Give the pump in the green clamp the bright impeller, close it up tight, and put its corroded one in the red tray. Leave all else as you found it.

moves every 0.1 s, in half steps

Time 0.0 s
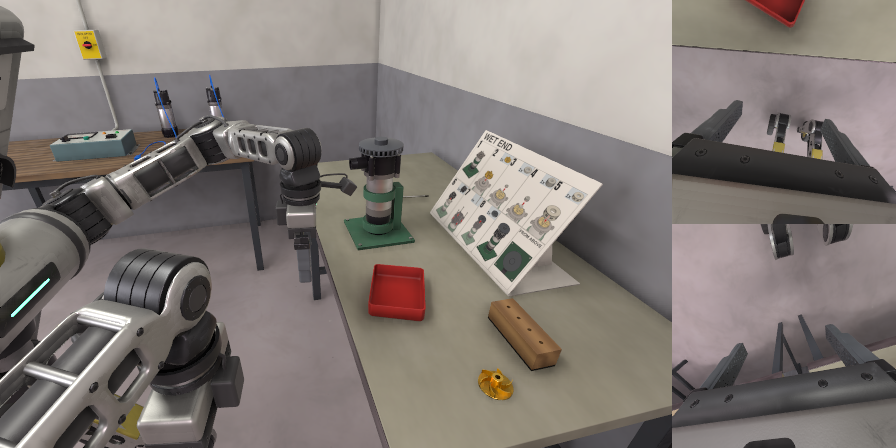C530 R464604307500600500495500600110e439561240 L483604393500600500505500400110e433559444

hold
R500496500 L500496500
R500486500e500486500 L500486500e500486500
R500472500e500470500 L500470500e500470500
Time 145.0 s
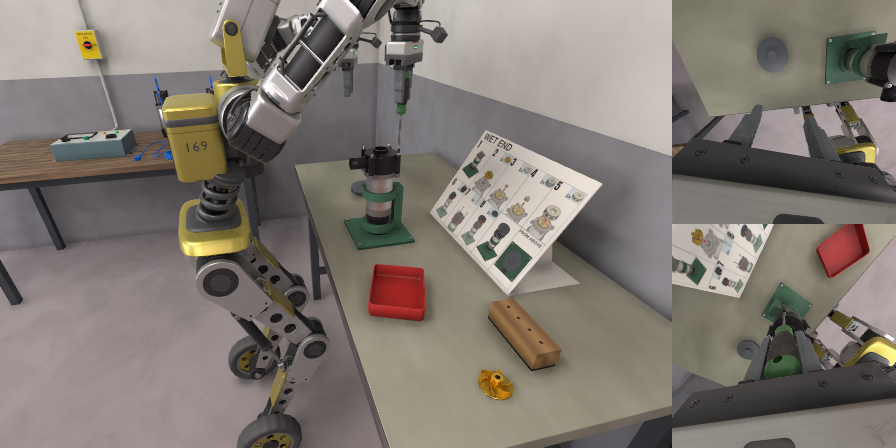C530 R539547480501600500457500410032e512493413 L508555549500600500486500401058e449514587

R503510501499384503500
R502510499501384502500
R500510500500386500500e523526495
R500510500500386500500e521524496
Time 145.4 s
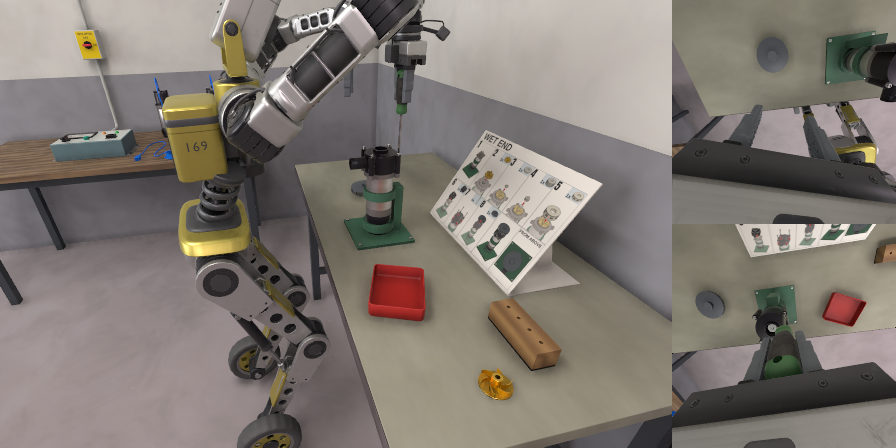C530 R539547480500600500540500408032e518499411 L508555549500600500486500401058e449514587

R501510502498384501500e522526498
R503510501499384503500e522528498
R502510499501386502500e519528497
R500510500501386502500e519528497
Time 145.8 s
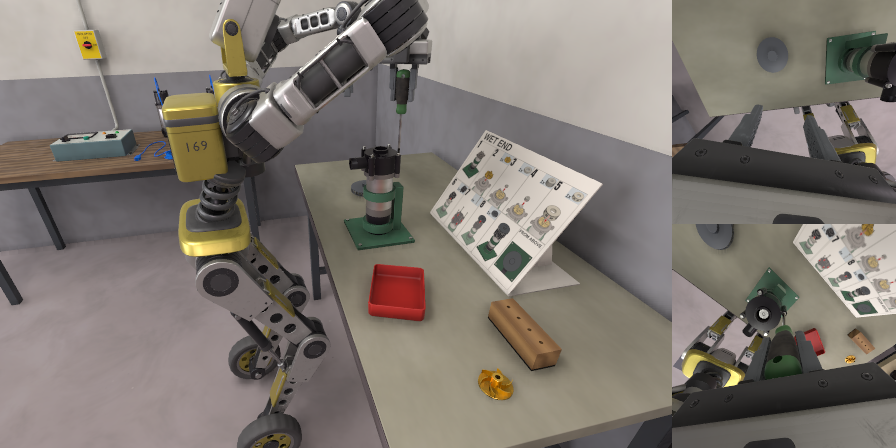C530 R539547480500600500596500471032e522504411 L508555549500600500486500401058e449514587

R500510500500384500500e519528500
R500510500500384500500e517526501
R502508499501384502500e517526501
R502510499499384503500e517526501
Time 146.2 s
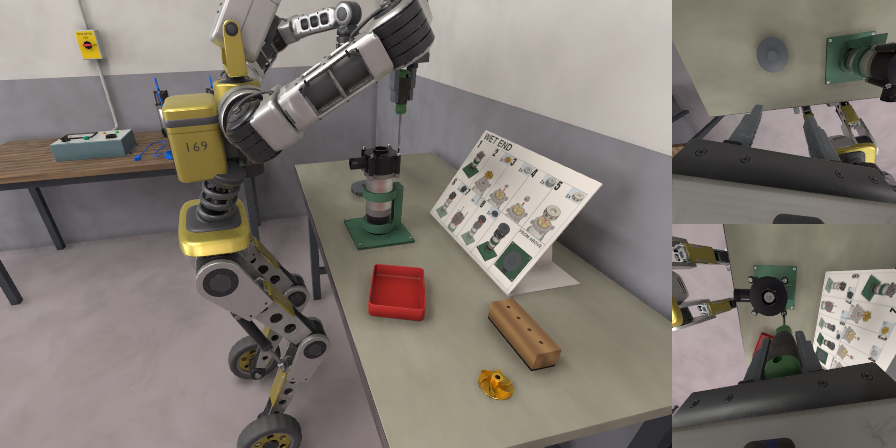C530 R539547480500600500584500554032e526509411 L508555549500600500486500401058e449514587

R500510500498386501500e516526502
R500508500500386500500e510518501
R502508499501384502500e503508498
R502510499499384503500e501502497
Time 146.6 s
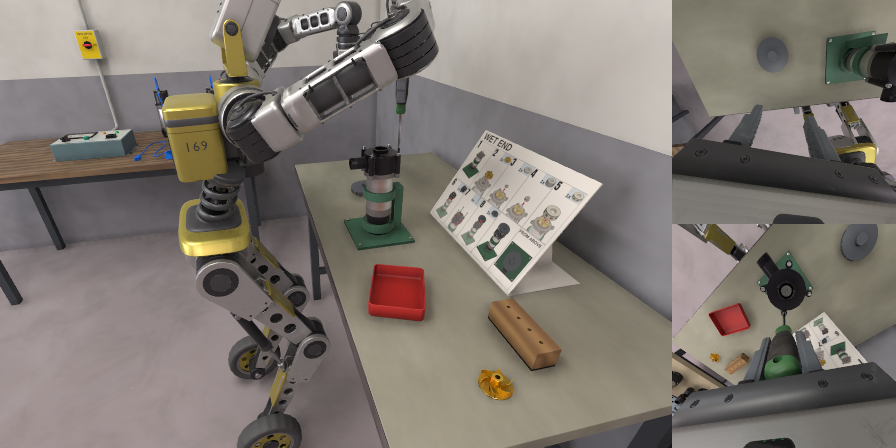C530 R539547480500600500514500599032e527512412 L508555549500600500486500401058e449514587

R500510500498384501500e501502497
R500510500500384500500e506510498
R502506499499394503500e510518501
R502496499499434503500
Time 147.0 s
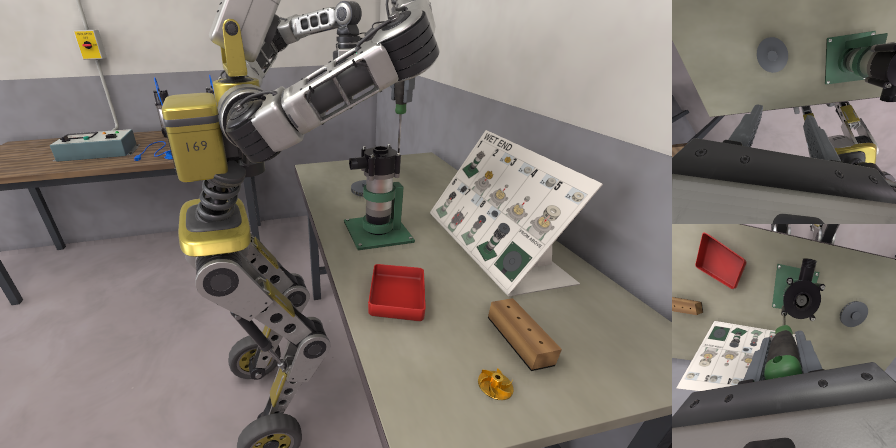C530 R539547480500600500436500577032e528513412 L508555549500600500486500401058e449514587

R500486500500482500500e491484501
R500484500500542500500e480466499
R498492501500590500500e480468499
R501498502500610500500e484476498
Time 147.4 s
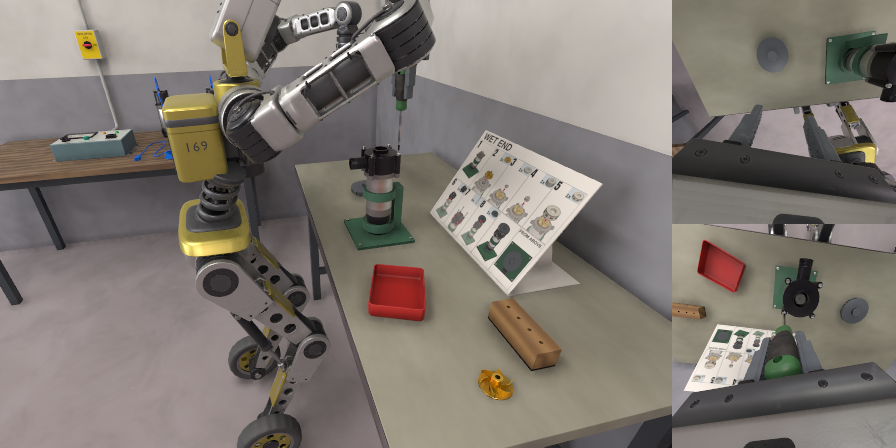C530 R539545480500600500456500590032e525508412 L508555549500600500486500401058e449514587

R501500502500612500500
R500498500500614500500
R500498500499614498500e481474500
R500500500499614498500
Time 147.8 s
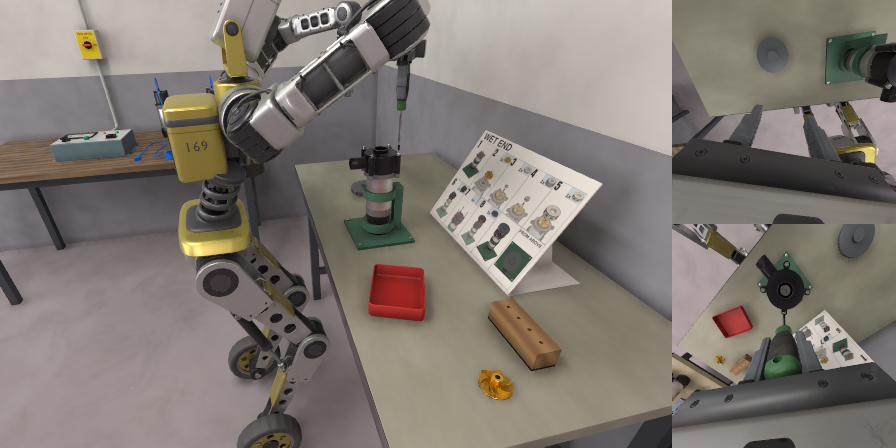C530 R539545480500600500539501592032e522504412 L509555549500600500486500401058e449514587

R501500502502614499500
R501500502502612499500e479474501
R500498500500612500500
R500498500500614500500
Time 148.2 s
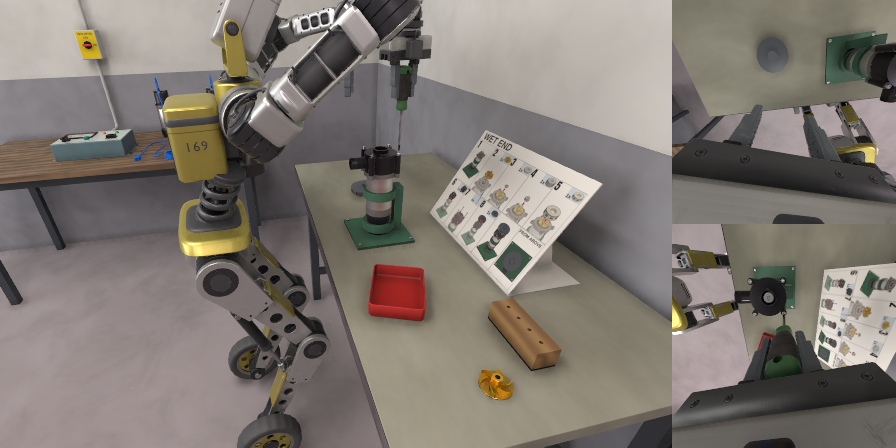C530 R539545480500600500595500530032e518498412 L509555549500600500486500401058e449514587

R500500500500614500500
R502500499500614500500
R502498499499614498500
R500498500499614498500e473474510
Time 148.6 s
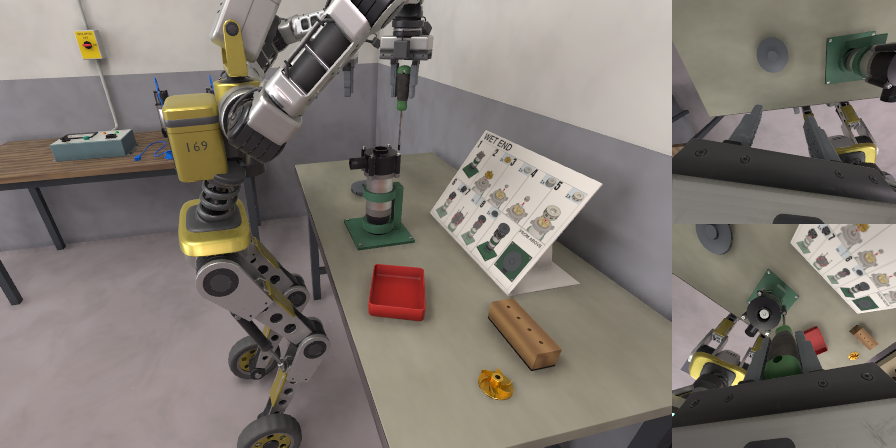C530 R539545480500600500585500447032e513494413 L509555549500600500486500401058e449514587

R500500500500612500500
R499500498500612500500e484486505
R501500497500614500500e494494502
R502500499500614500500e498498501
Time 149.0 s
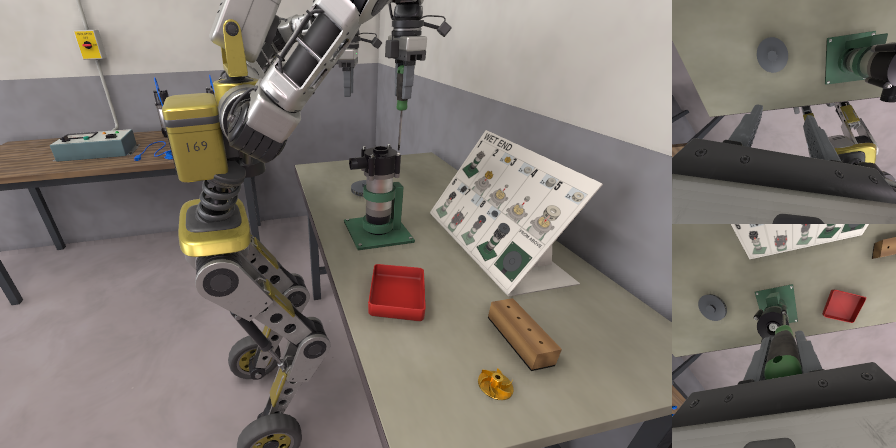C530 R539545480500600500515500401032e510490414 L509555549500600500486500401058e449514587

R500498500500614500500e500500500
R499498498499614498500e502502499
R499500498497606499500e500500500
R500500500498566501500
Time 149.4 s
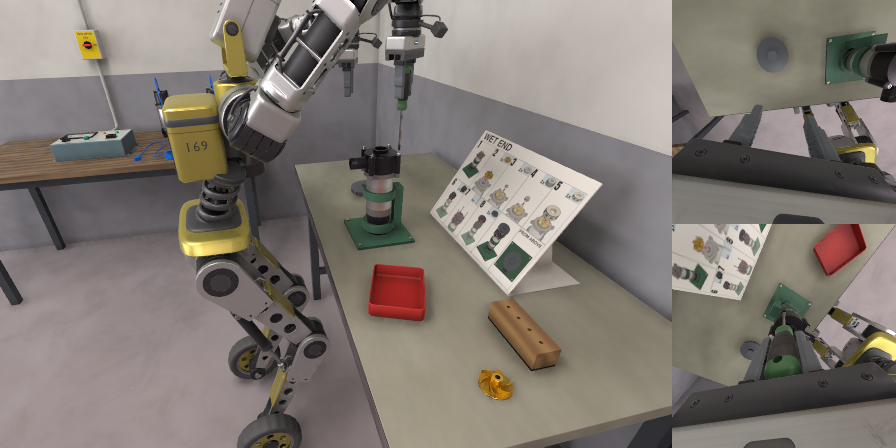C530 R539545480500600500436500423032e510490414 L508555549500600500486500401058e449514587

hold
R500500500500504500500
hold
hold
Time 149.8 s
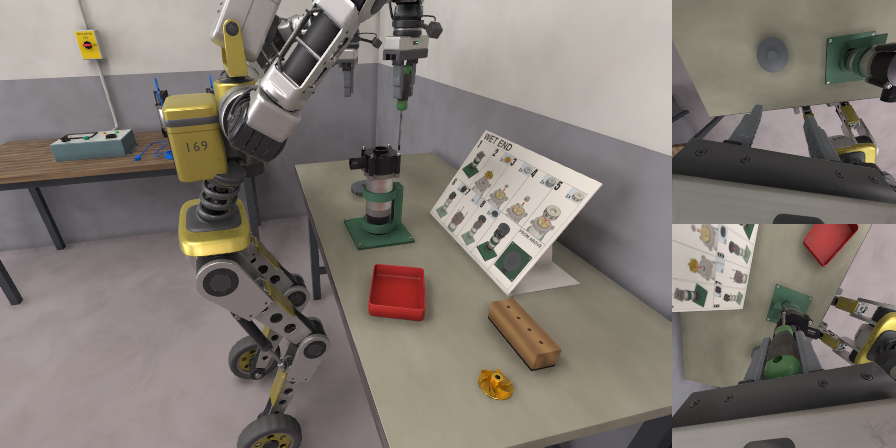C530 R539545480500600499428499430032e509490414 L509555549500600500486500401058e449514587

R498512501
R498524501500492500500
R500518500500452500500
R500510500501408502500
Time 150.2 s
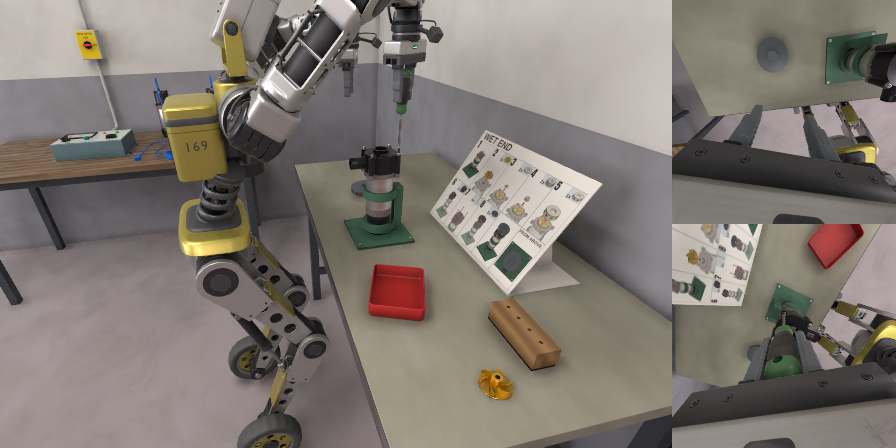C530 R539547480501600500440500420032e511492414 L508555549500600500486500401058e449514587

R502510499501390502500
R501510502499386503500
R501510502499384503500e526528495
R500510500501384502500e523526495
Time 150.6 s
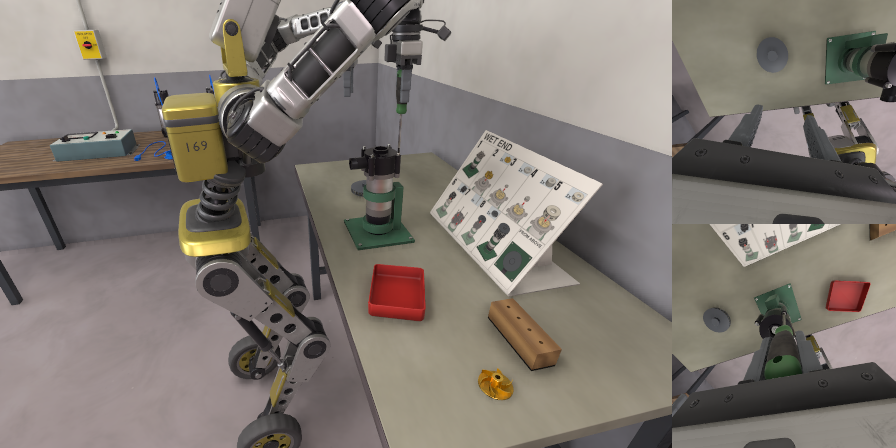C530 R539547480500600499520499402032e517497412 L508555549500600500486500401058e449514587

R500510500501384502500e523528492
R500510500501386502500e524530496
R501510502499386503500e522528498
R501510502499384503500e521528499
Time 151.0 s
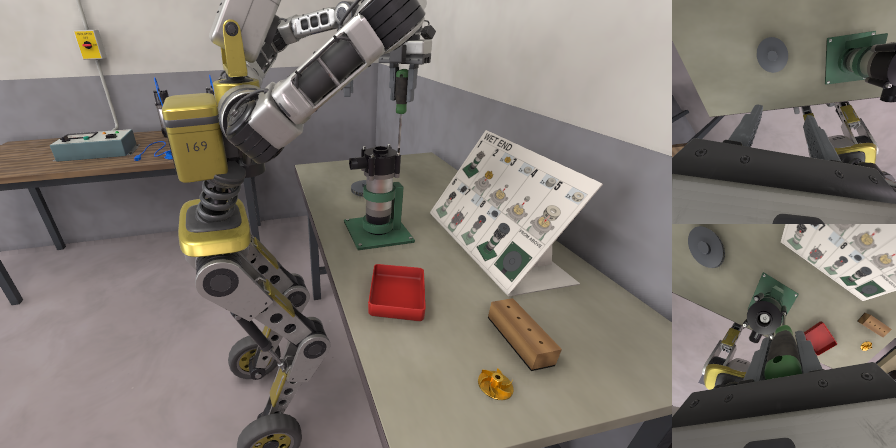C530 R539547480500600500587499451032e521503411 L508555549500600500486500401058e449514587

R500510500501384502500e521528499
R500510500501384502500e519530497
R500510500501384502500e519528500
R500510500499386503500e517526501
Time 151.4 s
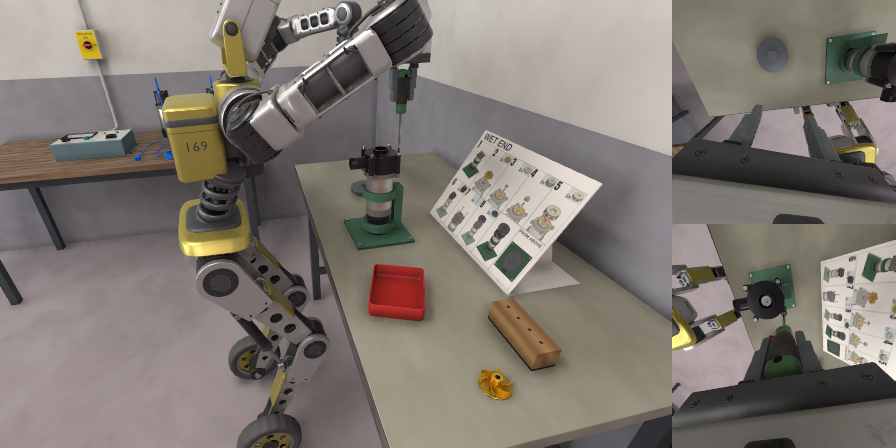C530 R539547480500600500594500535032e525508411 L508555549500600500486500401058e449514587

R500510500499386503500e517526501
R500510500501384502500e516528499
R502510499501384502500e507514496
R502510499499384503500e503508498
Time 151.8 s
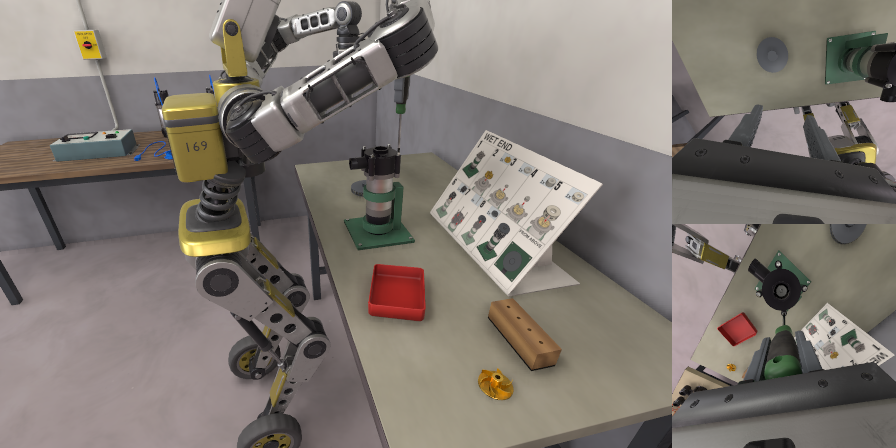C530 R539547480500600500535500594032e527511412 L508555549500600500486500401058e449514587

R500510500499386503500e504508500
R500510500498386501500e502504499
R500510500501384502500e504508500
R502508499499392503500
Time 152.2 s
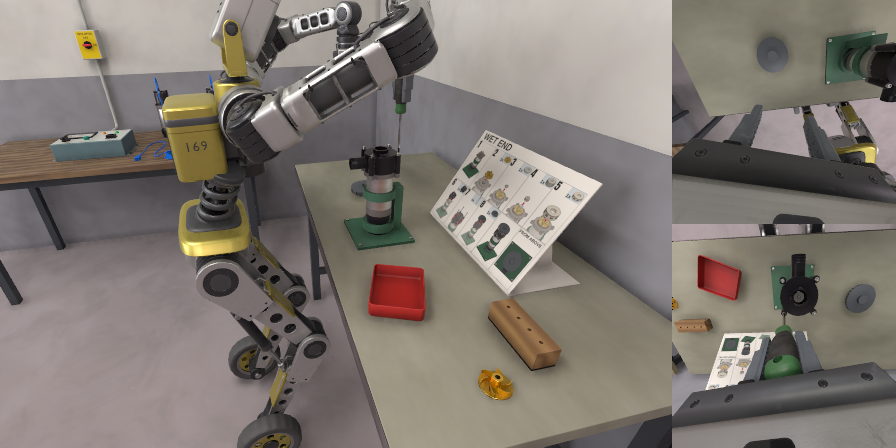C530 R539547480501600500451500587032e527512412 L508555549500600500486500401058e449514587

R503496501499432503500
R501486502501484502500e492486503
R498484501500542500500e482466498
R497492499499590498500e482468498
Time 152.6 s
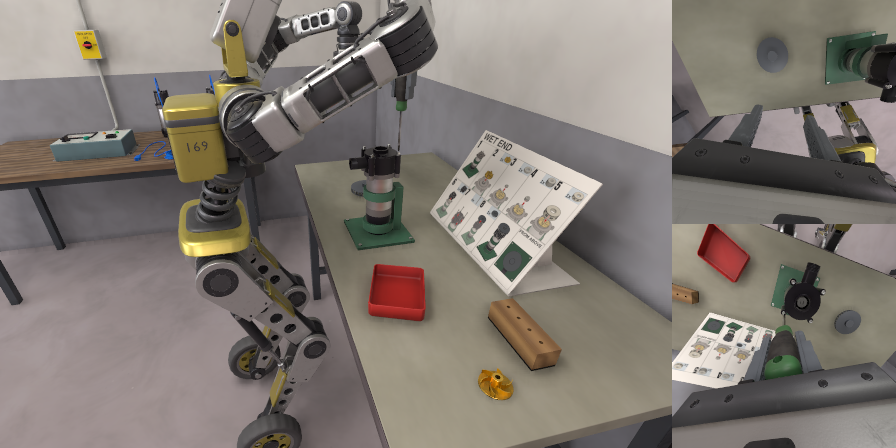C530 R539545480499600500439500579032e526510412 L509555549500600500486500401058e449514587

R500498500499610498500e483474496
R501500502500612500500
R501498502502614499500
R501500502502614499500e482476498
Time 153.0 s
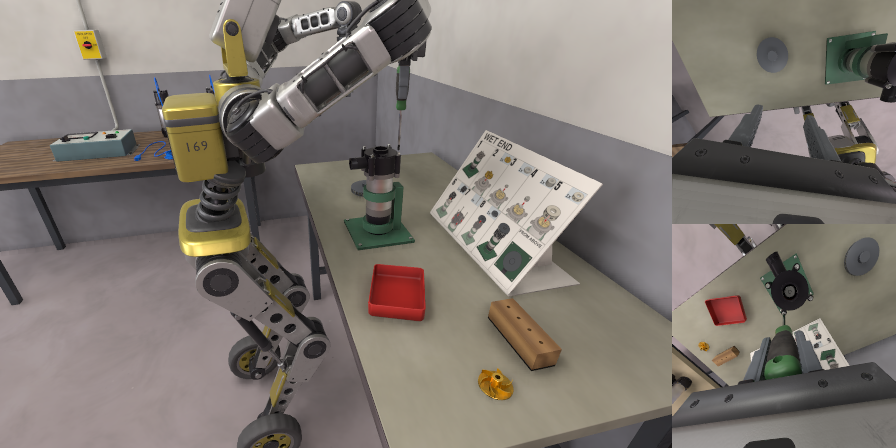C530 R539545480500600500519500598032e523505412 L509555549500600500486500401058e449514587

R500500500500612500500
R500498500500614500500
R500498500500614500500e481474503
R500500500500614500500
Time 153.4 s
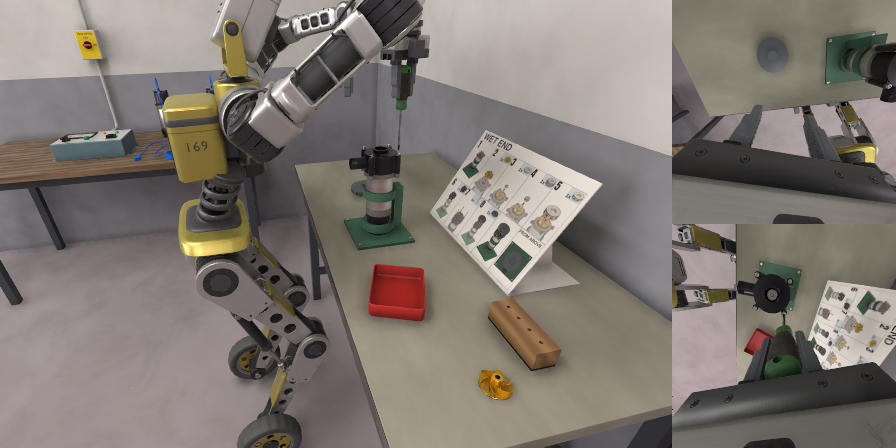C530 R539545480499600500587500550032e519500412 L509555549500600500486500401058e449514587

R501500502499614498500
R502500499499612498500
R502498499500612500500
R500498500500614500500
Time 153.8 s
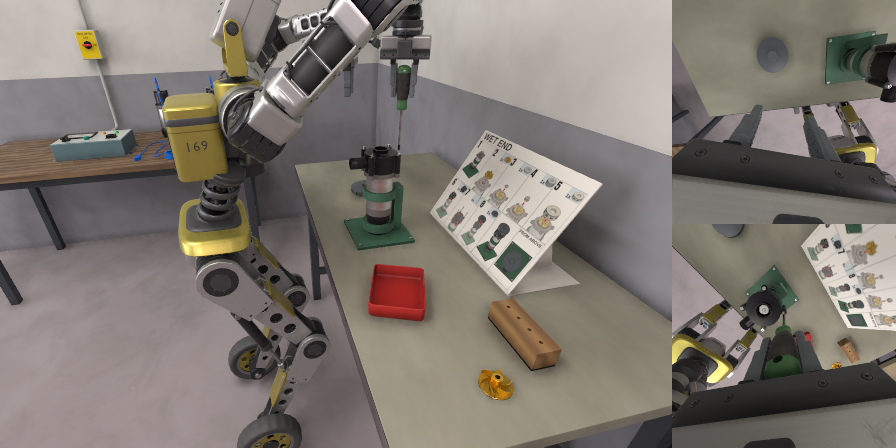C530 R539545480500600500594500467032e515495413 L509555549500600500486500401058e449514587

R500500500499614498500e473474510
R500500500499614498500
R499500498500614500500e483484506
R501498497500614500500e496496500
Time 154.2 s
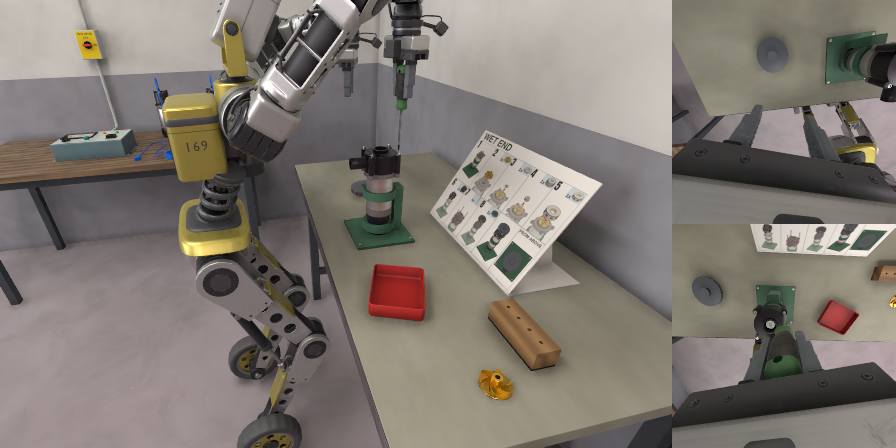C530 R539545480500600500535500406032e510490414 L508555549500600500486500401058e449514587

R501498497500612500500e496498500
R500500500500612500500e500500500
R498500501499614498500e498498501
R499500498499606498500e500500500
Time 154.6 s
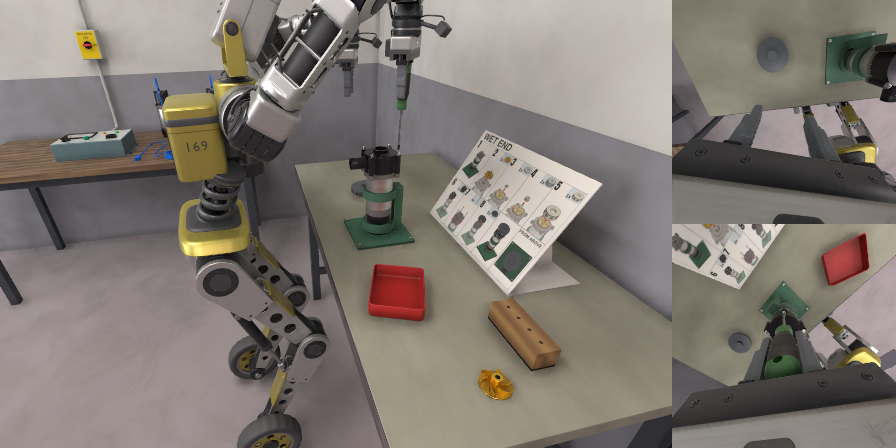C530 R539545480500600500452500412032e509490414 L509555549500600500486500401058e449514587

R500500500500566500500
R500500500
R500500500500504500500
hold
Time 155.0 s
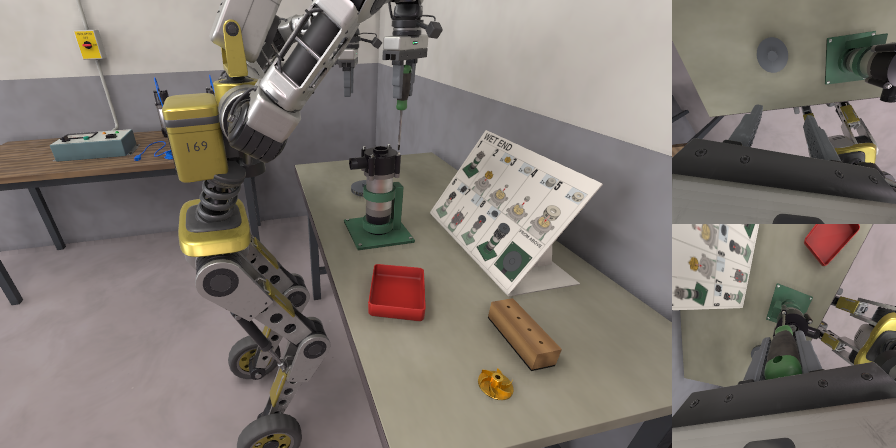C530 R539545480500600500429500430032e509490414 L509555549500600500486500401058e449514587

hold
R500512500
R500524500500492500500
R502518499500456500500
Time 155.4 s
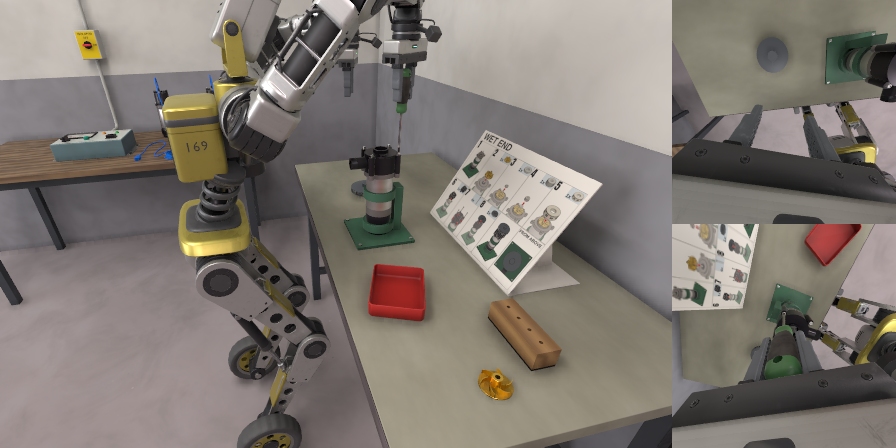C530 R539547480500600500430500428032e510491414 L508555549500600500486500401058e449514587

R500510500500414500500
R502510499499394503500
R503510501499392503500
R502510499499392503500
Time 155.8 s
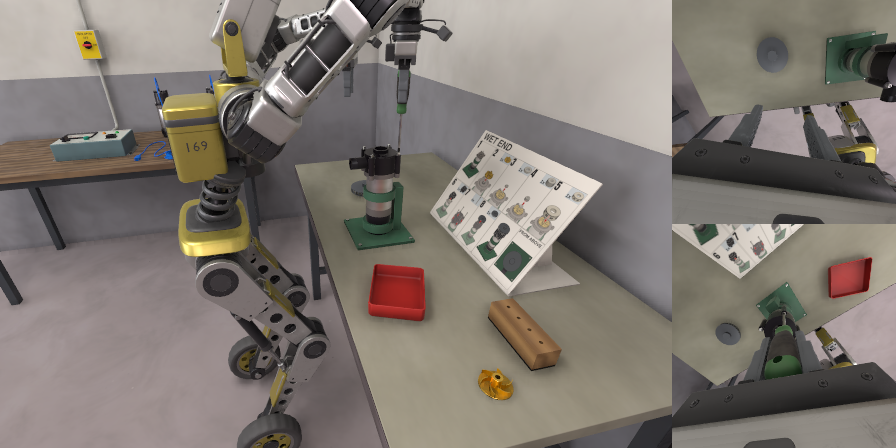C530 R539547480500600500494500400032e515496412 L508555549500600500486500401058e449514587

R500510500500390500500e523524495
R500510500501390502500e520522494
R501510502499390503500
R501510502499390503500
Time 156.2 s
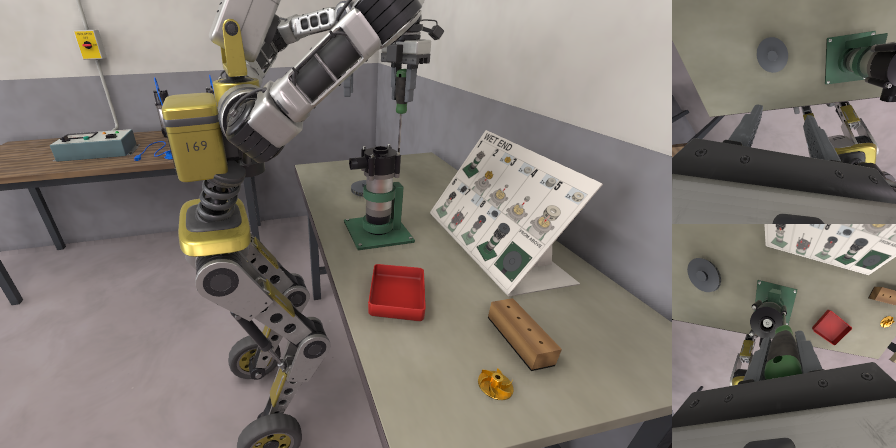C530 R539547480500600500569500428032e520501411 L508555549500600500486500401058e449514587

R500510500501392502500
R500510500501392502500
R500510500501390502500e515522497
R500510500501390502500
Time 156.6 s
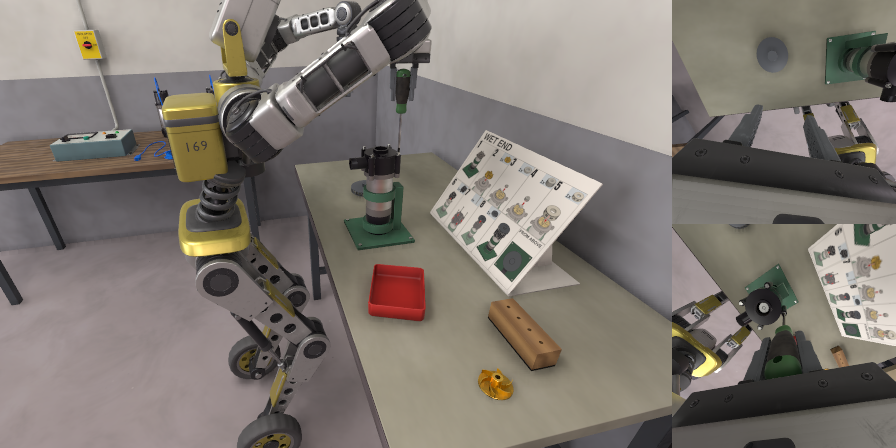C530 R539547480500600500600500501032e524506411 L508555549500600500486500401058e449514587

R500510500500390500500
R500510500498390501500
R502510499499392503500
R502510499499392503500e513522501
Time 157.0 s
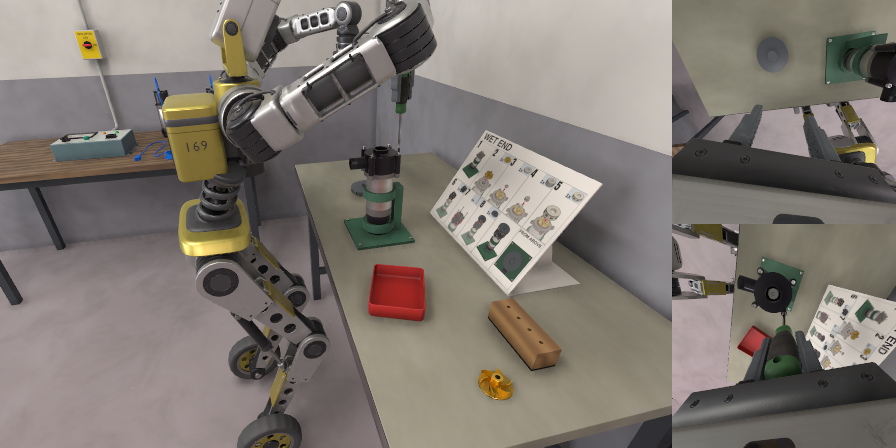C530 R539547480500600500568500573032e527511412 L508555549500600500486500401058e449514587

R500508500499398503500e504508500
R500498500500436500500e494490499
R500484500500476500500
R500470500
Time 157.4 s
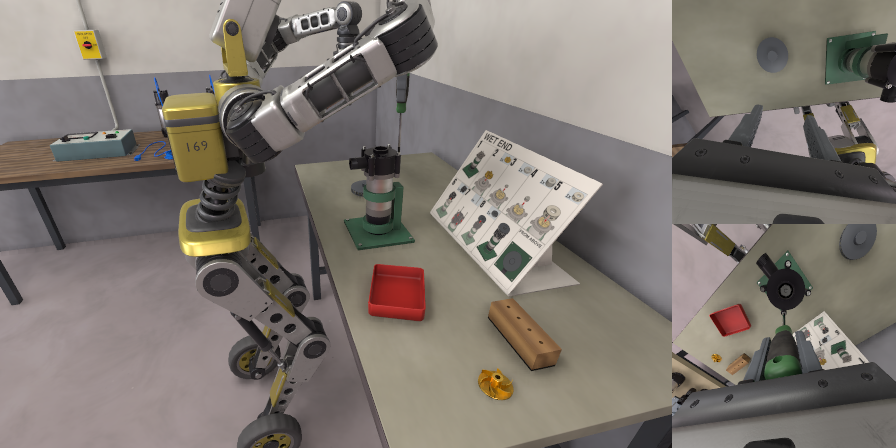C530 R539545480500600500526500597032e526510412 L509555549500600500486500401058e449514587

R500468500e487478506
R500478500e488480503
Re494492502
hold
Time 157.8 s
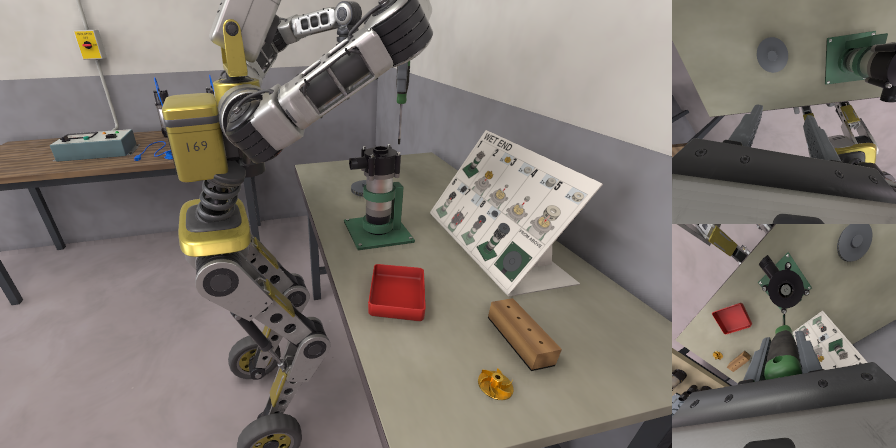C530 R539541480500600500525500597032e524507413 L508555549500600500486500401058e449514587

hold
R501484497500504500500e491484501 L500482500
R500470493500512500500e480470499 L501464494
R500470478500534500500e479472485 L507464474500496500500
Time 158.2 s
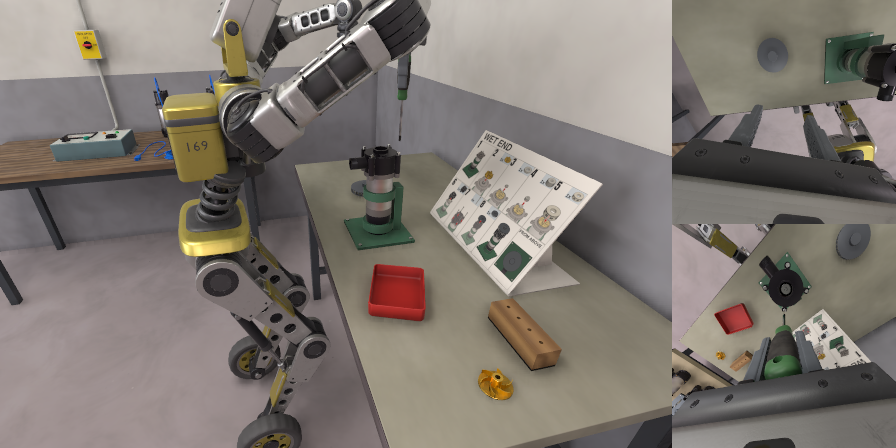C530 R539538479500600500529500596032e522504412 L509551548500600500486500401058e449513586

R505480463500556500500e482482471 L516476447500494500540
R510490449500576500500 L528486418500490500540e544464455
R509494440500592500500 L533492396500488500540e556460440
R506496436500598500500 L533498386500488500513e563464431
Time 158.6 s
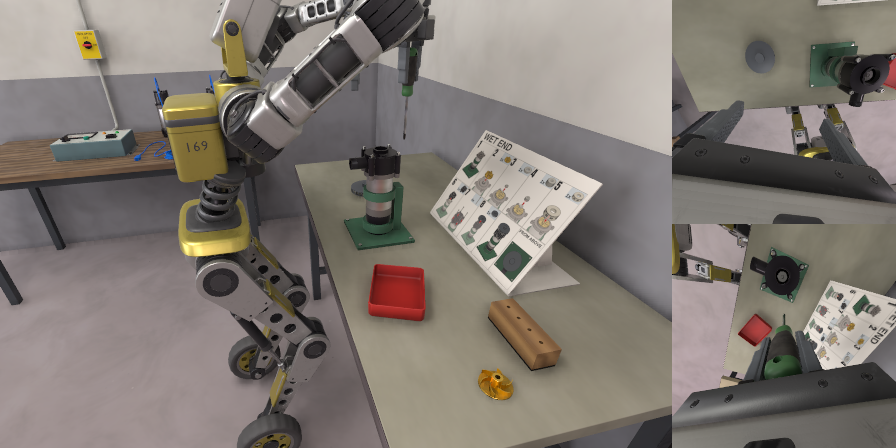C530 R540535469500600500575500566032e518501404 L514547532500600500493500400106e459505576

R508498438500598500500 L535502385500486500500e564472425
R509500437500598500500 L536510386500486500500e563480421
R509500437498598501500 L536520386499486498500e559488419
R509498437497598499500 L535536392499484498500e555496419
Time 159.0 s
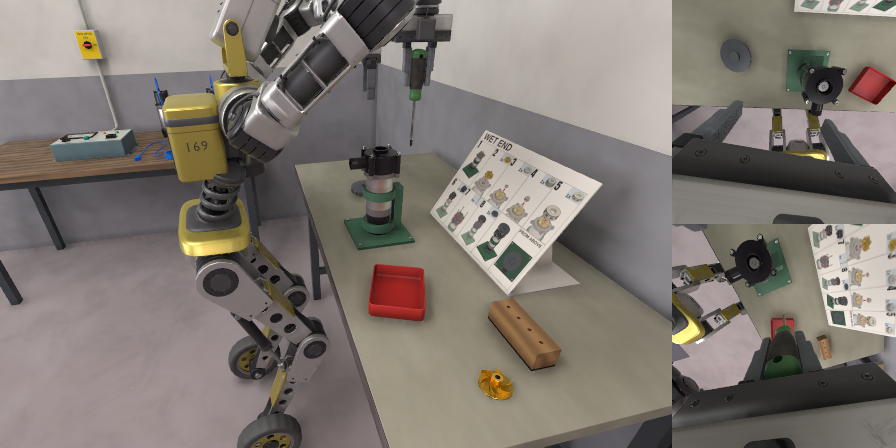C530 R542535455499600500600501497032e513500392 L522549506500600500503500400110e473500559

R508498438499598498500 L531552401499482498500
R508498438500600500500 L524574420500482500500
R509500437500600500500 L518588443500484500500
R508500438497598499500e470500465 L511582469497486499500e526522478
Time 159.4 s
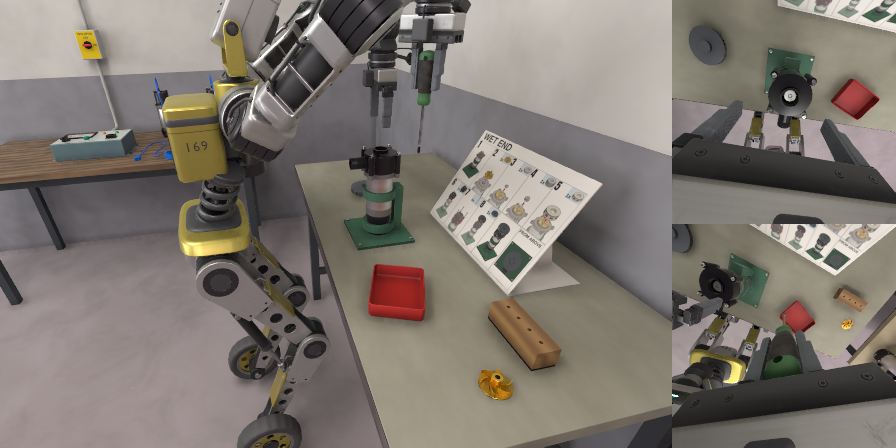C530 R544535441500600501571501429032e507500383 L527564488499600501516501401110e483504545

R508498438497598499500e479510464 L504562488497490499500
R507498441500596500500e488520463 L501534497
R510500441500592500500e493526464
R507500452497574499500
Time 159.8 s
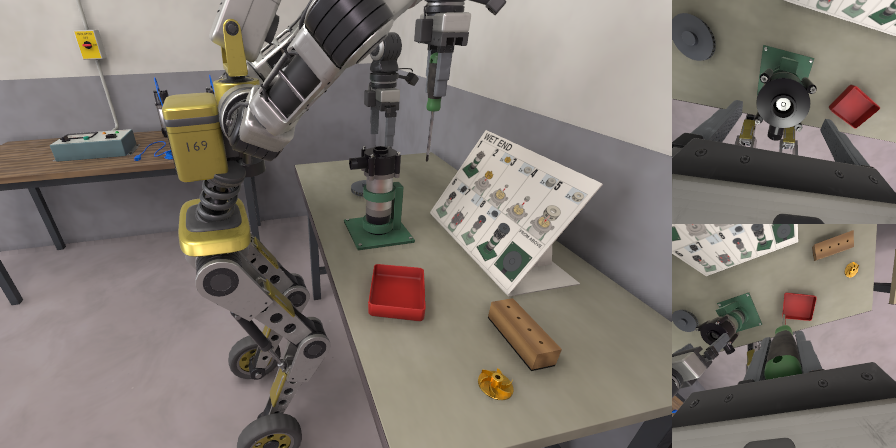C530 R546534428500600500506500400032e503504375 L528573486500600500521500402110e485506544

R503498467497554499500
R501498483500528500500
hold
R500500500500500500500
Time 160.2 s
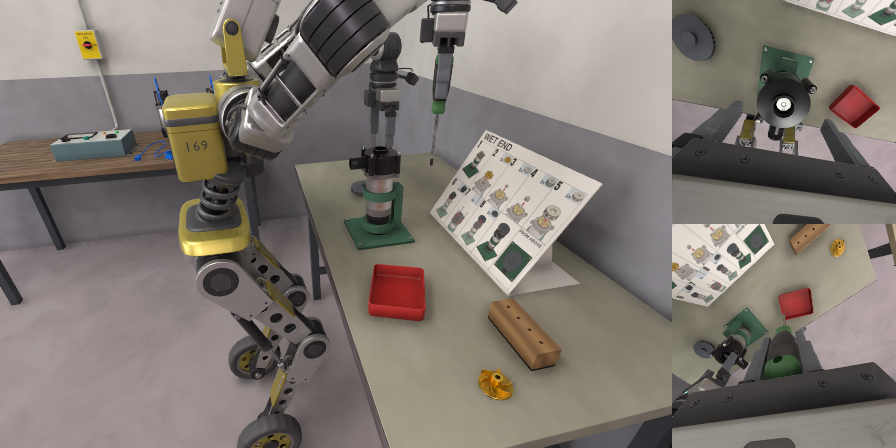C530 R546534423500600500481500402032e502505372 L528573487500600500521500402110e485506544

hold
L500502500
R500500500500500500500 L500520500
L501540502
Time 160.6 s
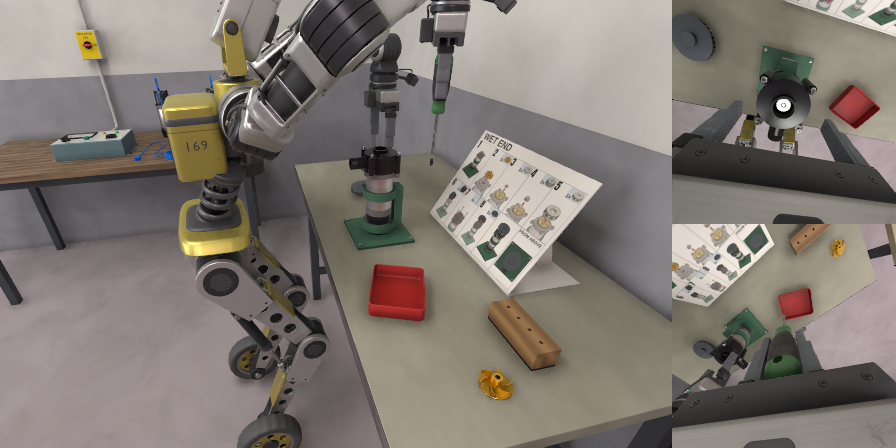C530 R546534423500600500481500402032e502505372 L528574487500600500521500402110e486507544

L501550502
L500550500
L499548498
L500540500
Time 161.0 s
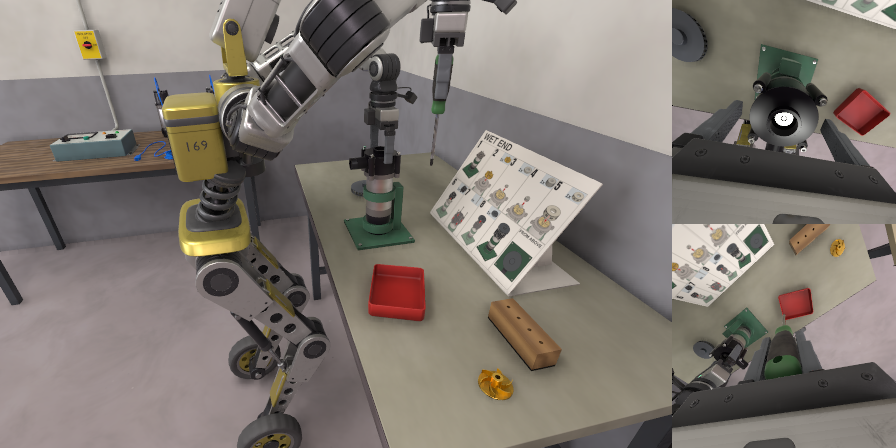C530 R546534423500600500481500402032e502505372 L528585487500600500521500402110e489511544

L500522500
L500506500
hold
L500500500500498500460
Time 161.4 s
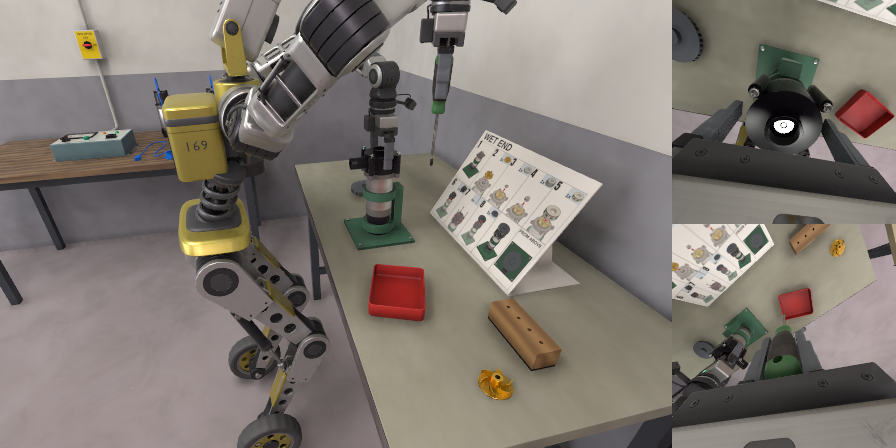C530 R546534423500600500481500402032e502505372 L528588487500600500520500402110e489513544

L500500500500498500460
L500500500500500500460
L500500500500500500490
L500500500500500500490
L500500500500500500490
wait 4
L500498500
L500494500
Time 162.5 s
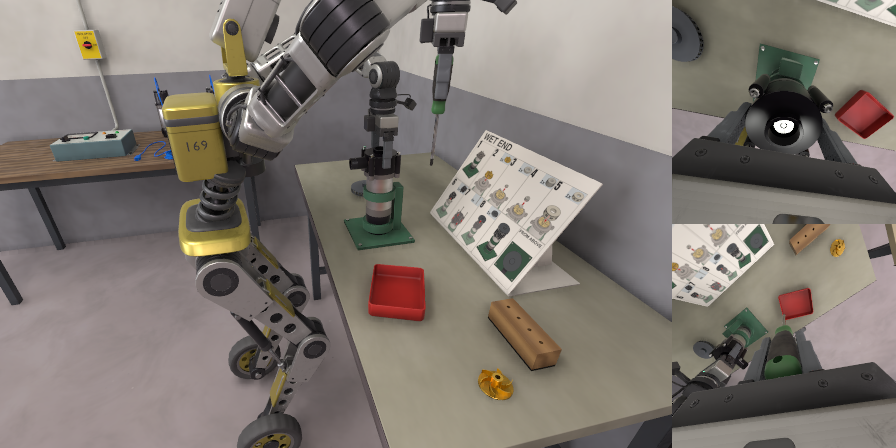C530 R546534423500600500481500402032e502505372 L528588487500600500521500402088e489513544

L500490500
L500488500
L500488500
L500490500
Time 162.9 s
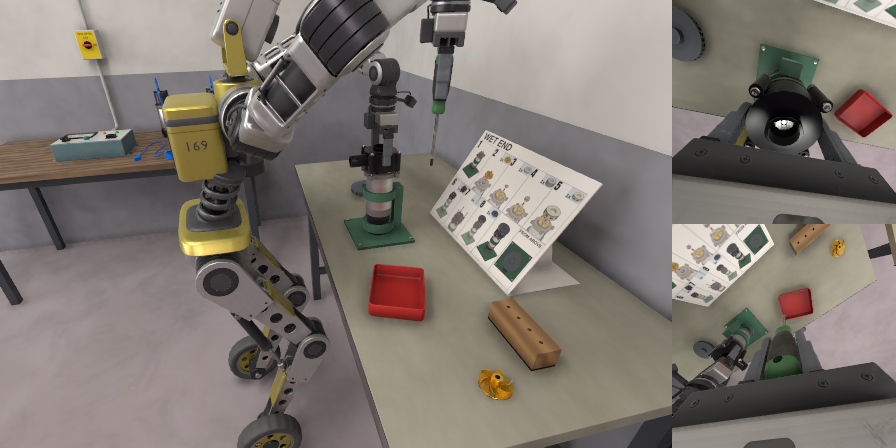C530 R546534423500600500481500402032e502505372 L528586487500600500521500402088e489512544

L500492500
L500492500
hold
hold
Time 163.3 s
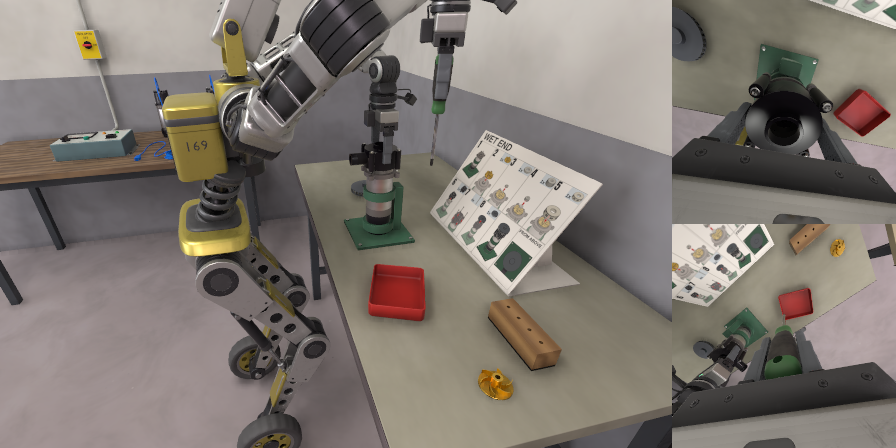C530 R546534423500600500481500402032e502505372 L528585487500600500521500402088e489512544

hold
L500486500
L500468500e489482498
L500446500e483474496
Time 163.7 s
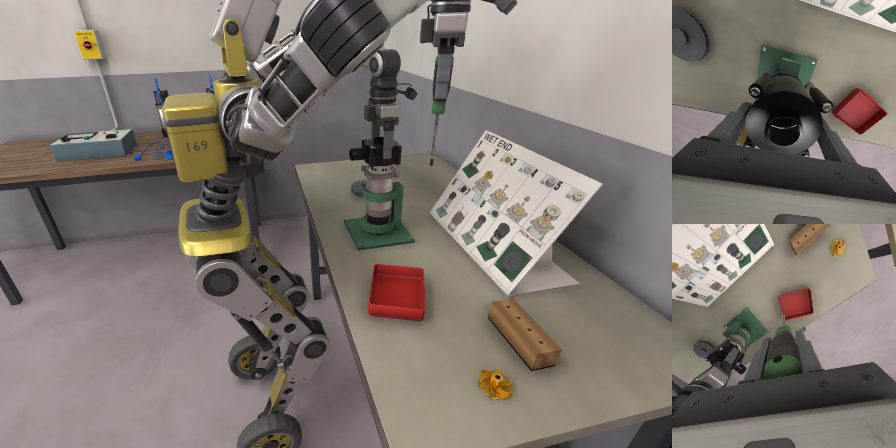C530 R546535423500600500481500402032e502505372 L528581487500600500521500402088e488510544

L498434501e483474499
L502438506
L509454518
L525472546
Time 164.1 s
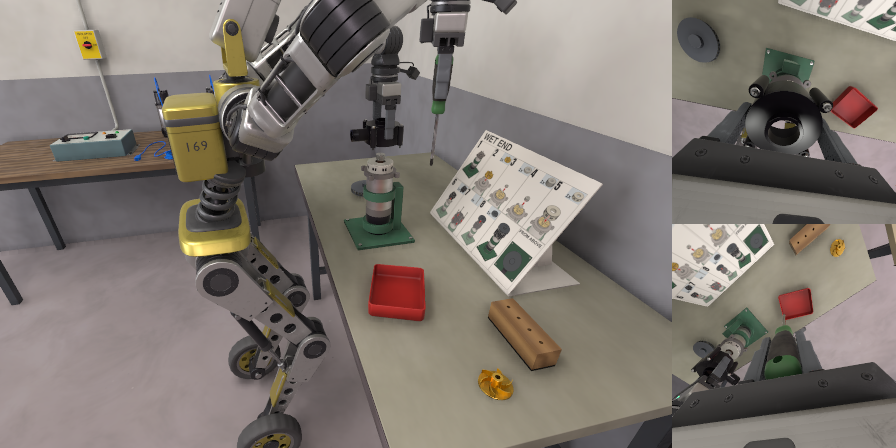C530 R546534423500600500481500402032e502505372 L529569490500600500521500402088e485506545

L540482577
L551490598e491514541
L555498607e493518540
L555512607e498526537
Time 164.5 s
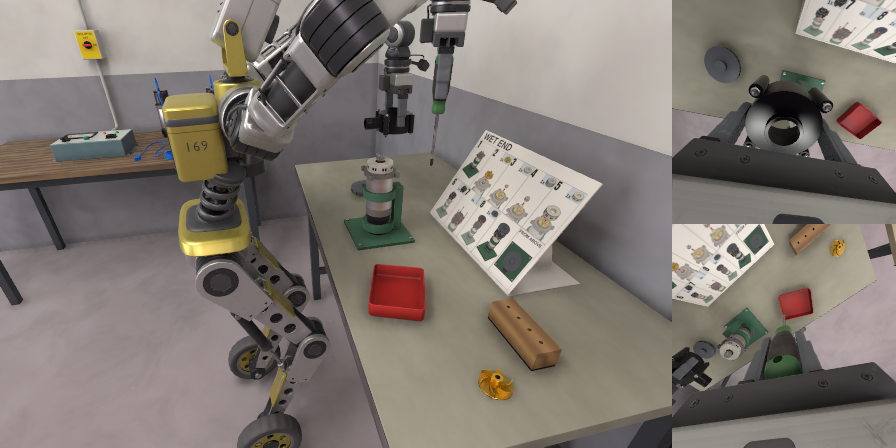C530 R546534423500600500481500402032e502505372 L541568511500600499521499402088e483509554

L553528604502500499500e503534531
L547554591e508542528
L538582573e512546523
L529604553e516554518
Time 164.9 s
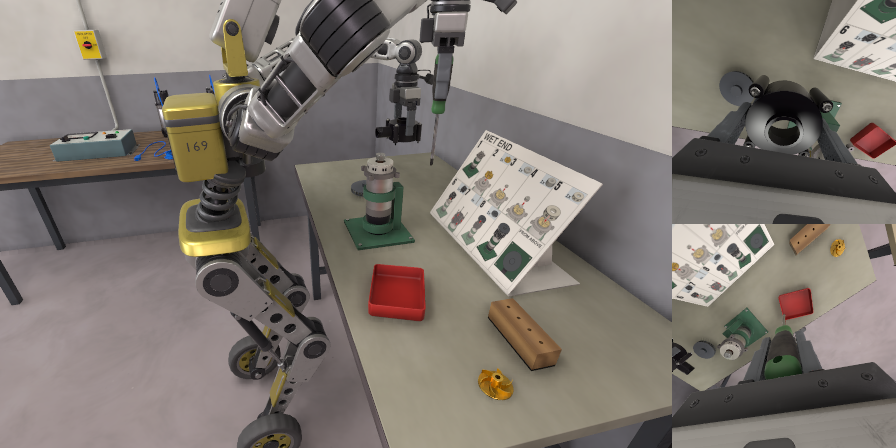C530 R546534423500600500481500402032e502505372 L550582530499600500521500402088e485518560

R500500500 L520616535e516558514
L511620521e517558508
L507622510e517560504
L501624502e518562498
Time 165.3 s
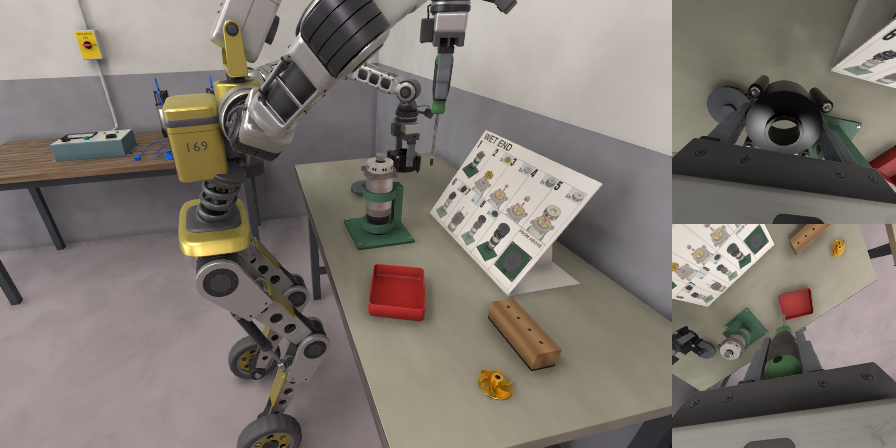C530 R546534423500600500481500402032e502505373 L552609534499600500521500402088e489531562

L500624500e517566494
L501616497e514562489
L501606497e515562483
L501580497e510548486
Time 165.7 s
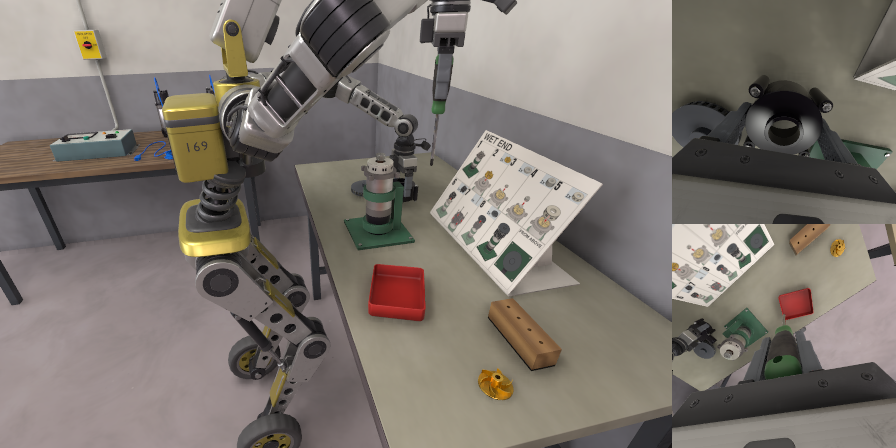C530 R546535423500600500481500402032e502505373 L552634534499600500521500402088e492546559

L500550500
L500520500
hold
hold
hold
